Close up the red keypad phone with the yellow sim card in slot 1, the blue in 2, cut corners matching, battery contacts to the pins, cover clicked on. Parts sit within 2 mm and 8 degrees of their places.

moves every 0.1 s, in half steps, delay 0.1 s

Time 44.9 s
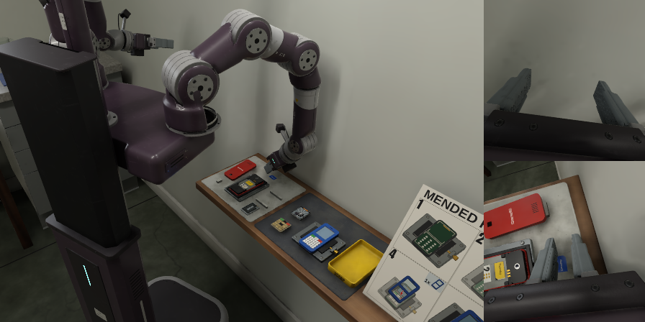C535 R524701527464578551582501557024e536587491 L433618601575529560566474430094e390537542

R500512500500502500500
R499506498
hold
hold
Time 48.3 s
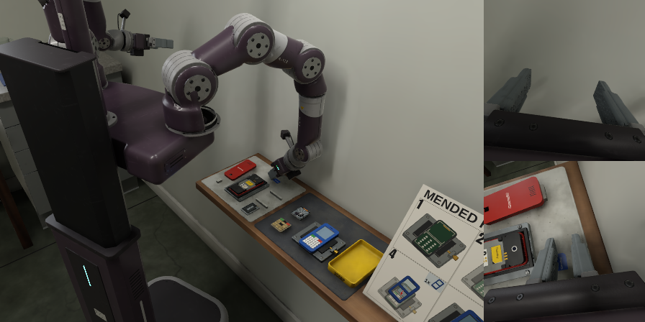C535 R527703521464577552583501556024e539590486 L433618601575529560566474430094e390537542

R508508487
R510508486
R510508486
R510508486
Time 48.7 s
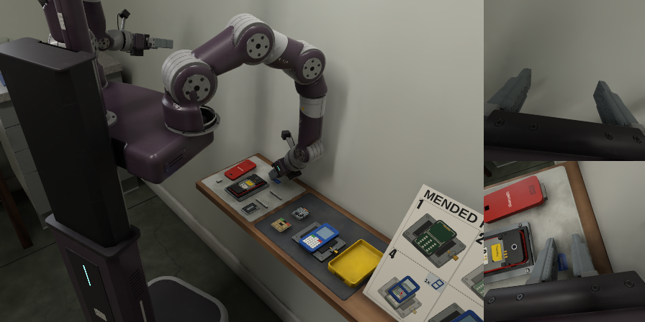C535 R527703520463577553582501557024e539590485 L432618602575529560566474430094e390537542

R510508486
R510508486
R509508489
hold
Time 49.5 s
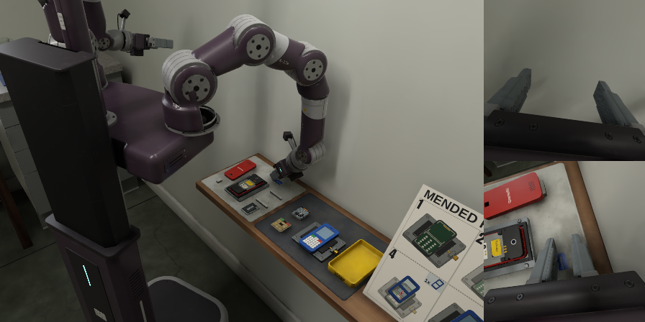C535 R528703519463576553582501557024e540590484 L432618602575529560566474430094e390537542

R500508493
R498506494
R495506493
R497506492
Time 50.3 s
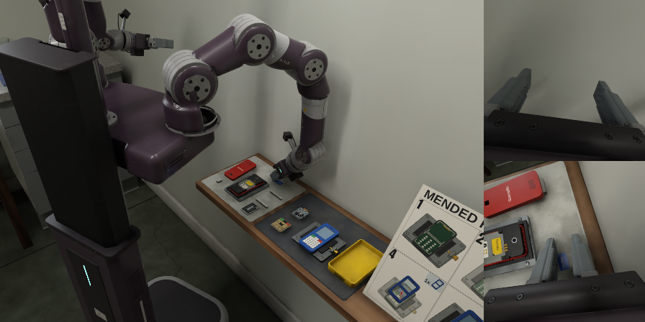C535 R529703518464577552583501556024e540590484 L433618601575529560566474430094e390537542

R506506488
R506506488
R506506488
R506506488
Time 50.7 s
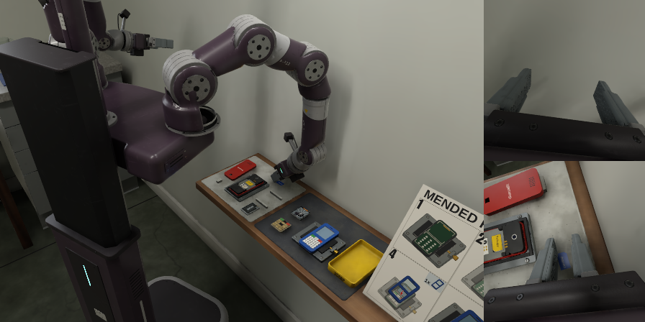C535 R529703517463577553582501557024e540590483 L433618601575529560566474430094e390537542

R506506491
R504506492
R506506491
R508506487
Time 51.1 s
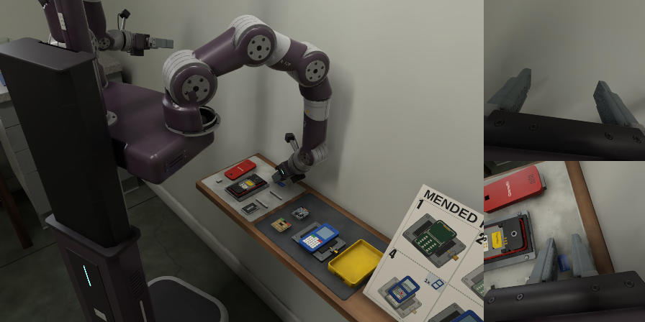C535 R530703516463577552582501557024e541590482 L433618602575529560566474430094e390537542

R510506486
R510506486
R507506490
hold
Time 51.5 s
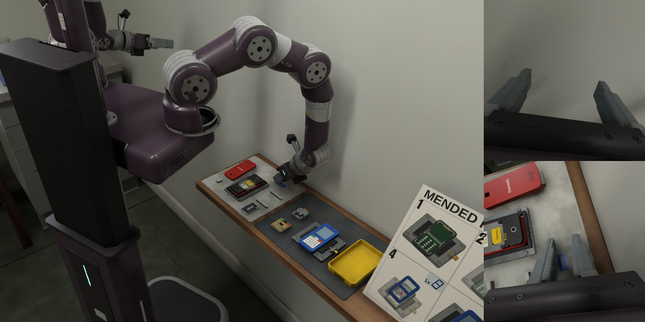C535 R531703515463577553582501557024e541590481 L433618601575529560566474430094e390537542

hold
hold
R507506490
R509506489
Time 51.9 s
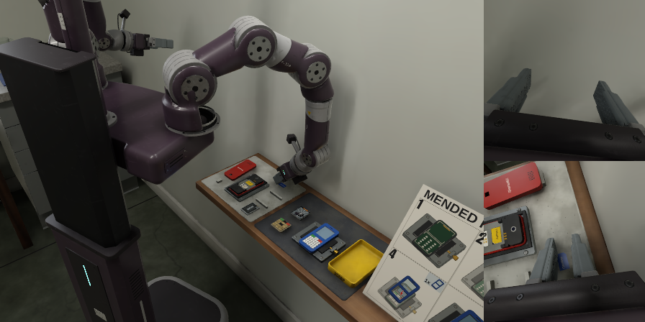C535 R531703515463577553582501557024e542590480 L432618602575529560566474430094e390537542

R509506489
R509506489
R507506490
R507506490
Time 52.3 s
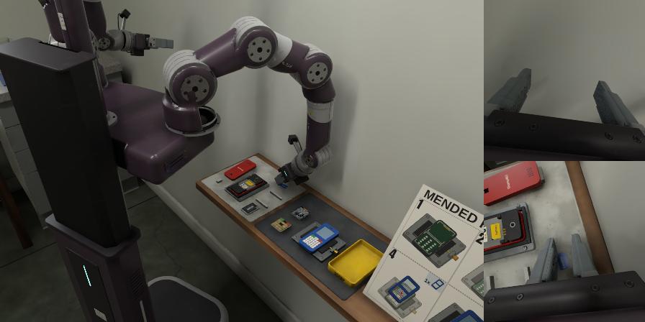C535 R532703514463577552582501557024e542590479 L433618601575529560566474430094e390537542

R509506489
R511506487
R511506487
R509506489
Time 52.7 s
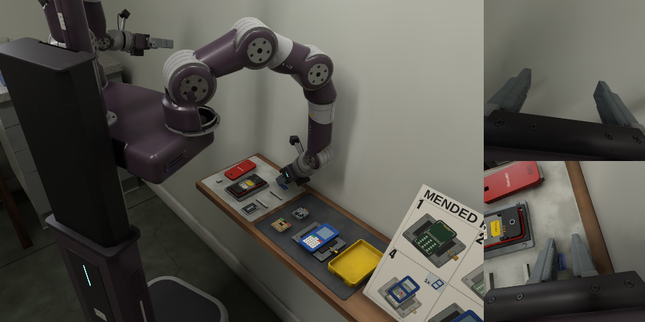C535 R533703513463577553582501557024e543591478 L433618601575529560566474430094e390537542

R509506489
R509506489
R511506487
R511506487
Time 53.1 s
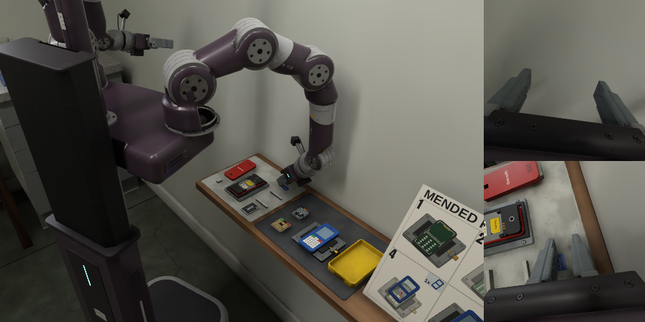C535 R534703512463576553582501557024e543591477 L432618602575529560566474430094e390537542

R509506489
R511506487
R511506487
R511506487
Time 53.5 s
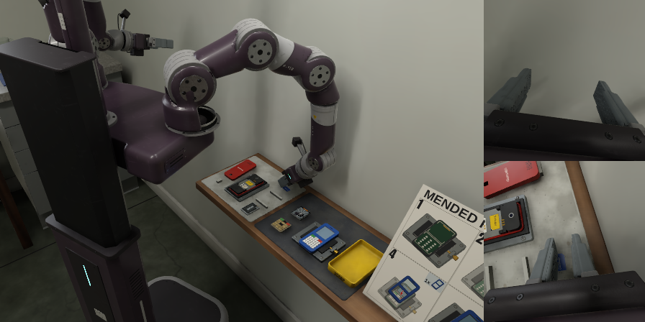C535 R535703511463577553582501557024e544591476 L433618602575529560566474430094e390537542

R509506489
R509506489
R506506491
R507506490
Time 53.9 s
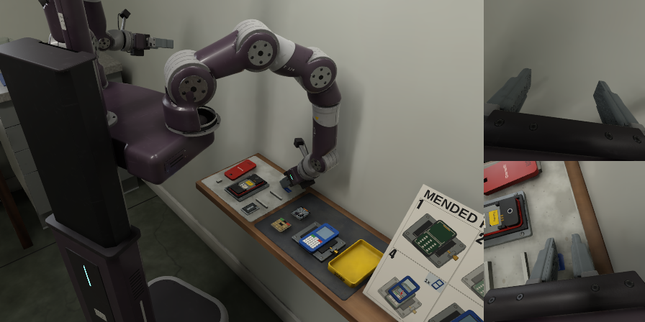C535 R536703509463577553582501557024e544591475 L433618601575529560566474430094e390537542

R506506491
R507506490
R509506489
R509506489
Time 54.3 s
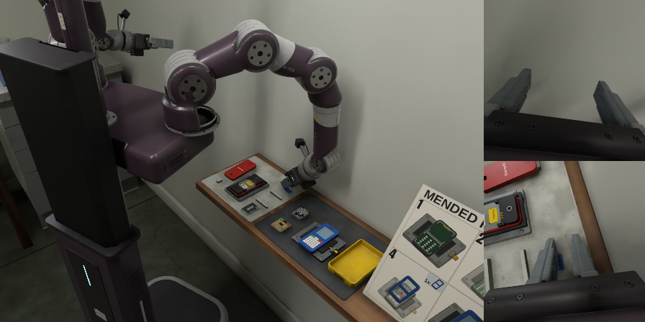C535 R537703509463577553582501557024e544591474 L432618602575529560566474430094e390537542

R511506487
R509506489
R511506487
R509506489
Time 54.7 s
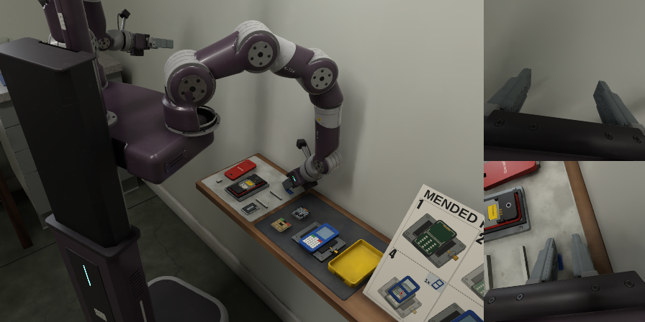C535 R538703507463577553582501557024e545591473 L433618601575529560566474430094e390537542

R509506489
R509506489
hold
hold
R503506490496496498500
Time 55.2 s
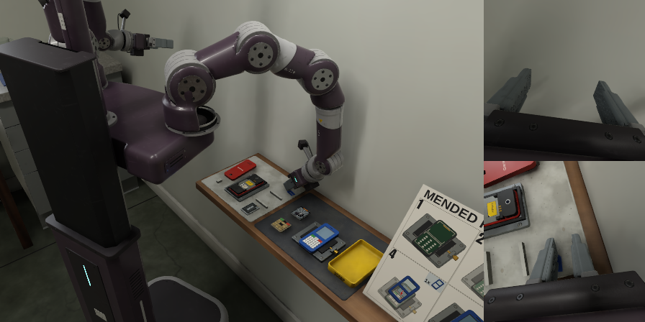C535 R539703507463577553582501557024e545591473 L433618601575529560566474430094e390537542

R503506488496490498500
R502506486498490497500
R502506486498492497500
R503506488
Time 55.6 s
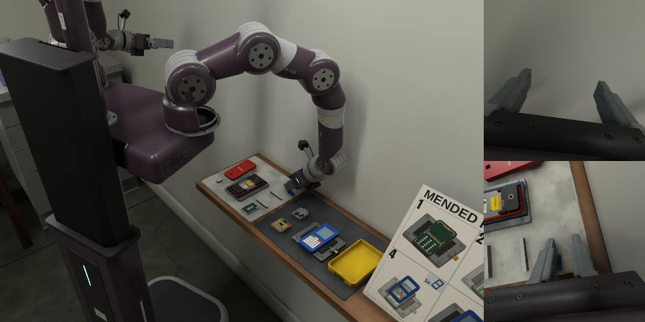C535 R539703505461577550579500561024e545591473 L433618602575529560566474430094e390537542

R503506490497496500500
R503506493497496500500
R503506493499496498500
R504506492499496498500
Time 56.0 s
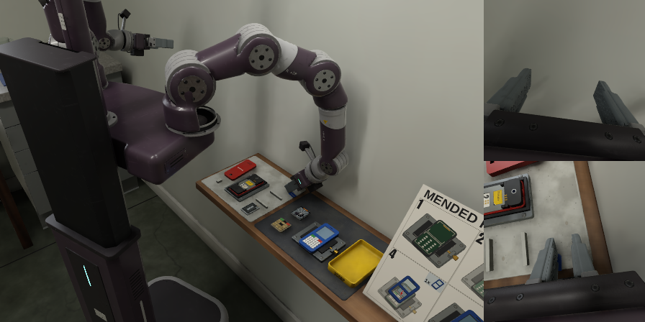C535 R539703504459577549577501564024e546592472 L433618601575529560566474430094e390537542

R506506491
R504506492498498497500
hold
hold
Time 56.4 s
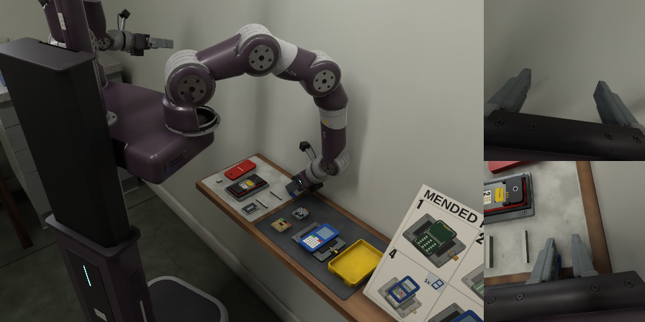C535 R540703503458577548576500565024e546592472 L433618601575529560566474430094e390537542

hold
R504506495
R504506492499500498500
R505506489
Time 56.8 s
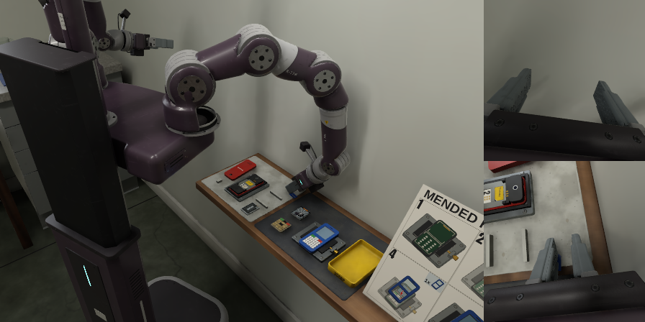C535 R540703503458577548576501565024e546592472 L433618601575529560566474430094e390537542

R508506487
R510506486
R508506487496502498500
R505506489
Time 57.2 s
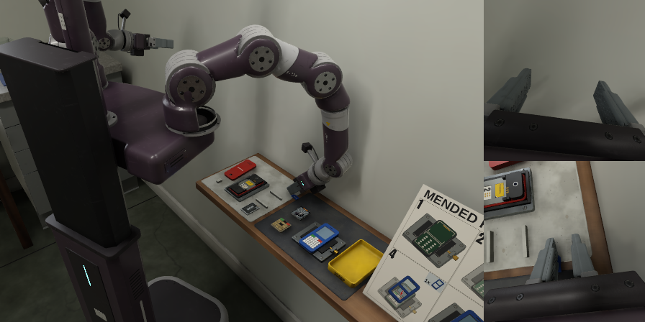C535 R541703502458577548576501565023e547592470 L433618601575529560566474430094e390537542

R506506488
R506506488499502498500
R506506488
R506506488
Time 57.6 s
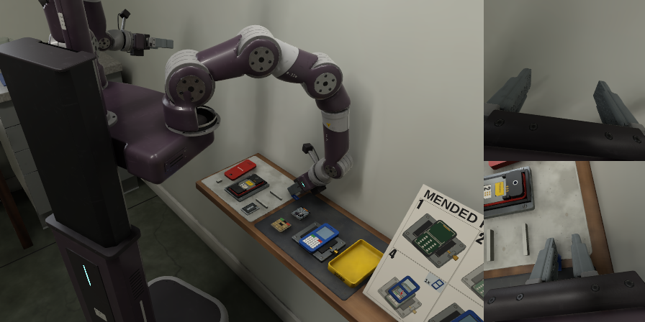C535 R541703501458577549577501564024e547592469 L433618602575529560566474430094e390537542

hold
hold
hold
R499496498
